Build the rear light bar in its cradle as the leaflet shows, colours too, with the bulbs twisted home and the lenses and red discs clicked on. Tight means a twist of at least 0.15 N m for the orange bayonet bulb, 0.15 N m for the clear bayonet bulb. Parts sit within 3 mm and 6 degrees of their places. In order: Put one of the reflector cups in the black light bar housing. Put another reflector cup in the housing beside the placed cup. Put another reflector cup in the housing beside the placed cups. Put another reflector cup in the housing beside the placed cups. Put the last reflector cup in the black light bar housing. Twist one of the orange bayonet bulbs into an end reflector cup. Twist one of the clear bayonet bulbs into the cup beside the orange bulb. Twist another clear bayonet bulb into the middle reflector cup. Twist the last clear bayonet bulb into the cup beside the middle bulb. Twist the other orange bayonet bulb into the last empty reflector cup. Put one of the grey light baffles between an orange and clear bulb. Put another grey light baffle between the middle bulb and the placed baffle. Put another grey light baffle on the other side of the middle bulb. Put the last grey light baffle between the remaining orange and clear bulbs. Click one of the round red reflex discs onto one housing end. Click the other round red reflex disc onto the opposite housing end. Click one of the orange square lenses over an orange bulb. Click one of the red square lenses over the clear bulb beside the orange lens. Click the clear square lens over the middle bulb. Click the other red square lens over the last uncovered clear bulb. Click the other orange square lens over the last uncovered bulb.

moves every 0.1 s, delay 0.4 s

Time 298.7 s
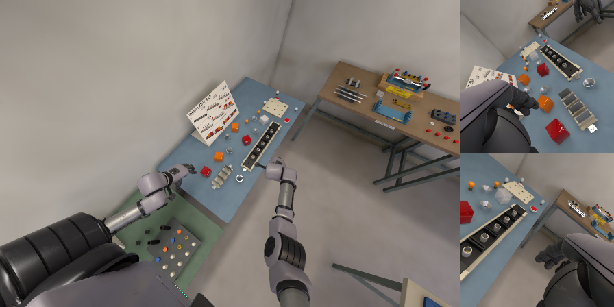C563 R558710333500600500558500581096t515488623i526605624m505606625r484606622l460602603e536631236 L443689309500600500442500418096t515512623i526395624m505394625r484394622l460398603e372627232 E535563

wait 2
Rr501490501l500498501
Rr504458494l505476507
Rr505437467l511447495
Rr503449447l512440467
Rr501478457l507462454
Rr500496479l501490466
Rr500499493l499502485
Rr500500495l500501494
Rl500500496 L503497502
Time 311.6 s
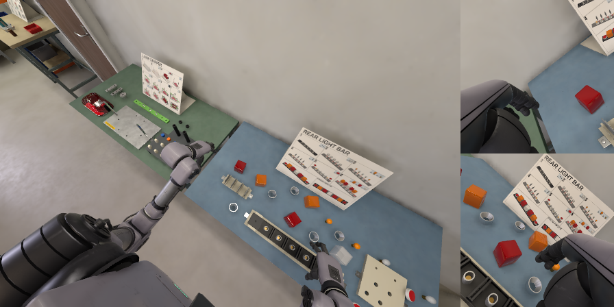C563 R578680226500600500544500590096t515488623i526605624m505606625r489540566l473538559e519646141 L470666326500600500443500418096t515512623i526395624m505394625r484394622l460398603e415651246 E535563

E425507
E399509
E391510
E402509
E432506
hold
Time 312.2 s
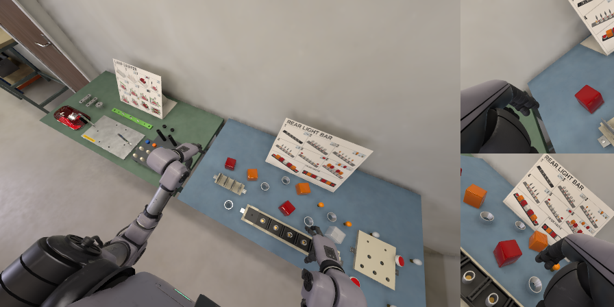C564 R578680233500600500532500595096t515488623i526605624m505606625r489540566l473538559e530646142 L458666320500600500454500411096t515512623i526395624m505394625r484394622l460398603e413651233 E524564

hold
hold
hold
hold
hold
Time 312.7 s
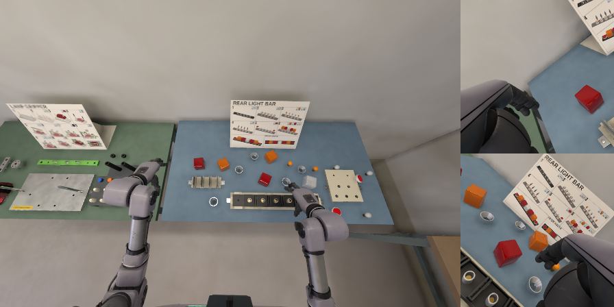C566 R566681272500600500486500599096t515488623i526605624m505606625r489540566l473538559e565648169 L421667295500600500499500400096t515512623i526395624m505394625r484394622l460398603e420653197 E501566

R503500509500501500500t500501500i500499500m500499500
R506500520500503500500t500504501i500496501m500496500
R511500535500505500500t500507501i499493501m500492500
R514501544500506500500t500509501i499491501m500490500
R517506551500507499500t500510500i499490500m500490500
R516514549500506499500t500511500i499490500m500490500
R512529539500505500500t500511500i499490500m500489500
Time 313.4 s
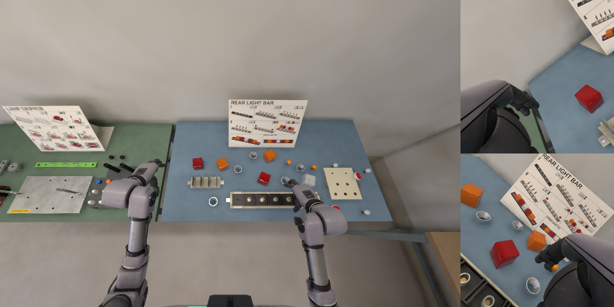C566 R567681277500600500486500599096t515489623i526604625m505605625r489540566l473538559e567649174 L420667293500600500501500400096t515512623i526395624m505394625r484394622l460398603e421652196 E500566

R509543527501504500500t500506500i500496500m500490500
R504551513t500506500i500496500m500495500
R501552504501501499500t499500500i500501500m500499500
R500541500t500508500i500497500m500497500r500501499
R499528499t500501500i500500499m500499500r500501500
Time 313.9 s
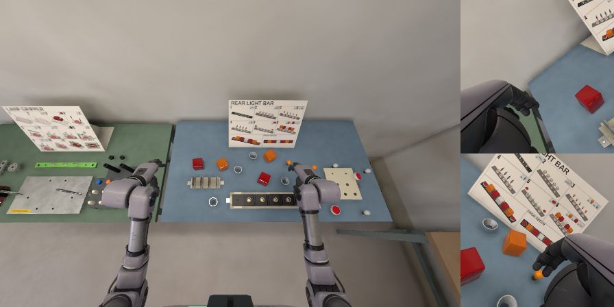C566 R575687301499600499497501600068t515505624i524588626m505589625r489540566l473538559e569654197 L420667294500600500501500400096t515512623i526395624m505394625r484394622l460398603e421653196 E500566

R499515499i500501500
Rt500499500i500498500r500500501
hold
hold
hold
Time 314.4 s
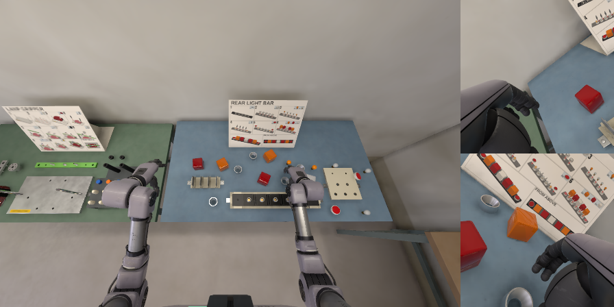C566 R576710304500600500499500600056t515513624i524584625m505582625r489540565l473538559e565655201 L420667293500600500501500400096t515512623i526395624m505394625r484394622l460398603e421653196 E500566

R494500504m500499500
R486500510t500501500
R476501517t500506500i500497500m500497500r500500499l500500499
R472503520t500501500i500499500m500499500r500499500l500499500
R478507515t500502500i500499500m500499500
